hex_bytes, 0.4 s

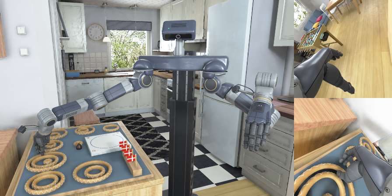R -544 512 1013, 0 100 0, -67 0 74, 23, tips 15 28 124, 24 66 125, 6 66 125, -10 40 66, -22 39 60. L 379 331 737, 0 100 0, 57 0 82, 96, tips 15 12 123, 21 -106 124, 4 -106 125, -13 -107 122, -28 -104 102. Base. Camera 547, 0 22 97, 100 1 0

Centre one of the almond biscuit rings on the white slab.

80980185E800800800C22800800800800800800800800800800800800800800800800800800800800800000800800800800800800800800800800800800800800800800800800
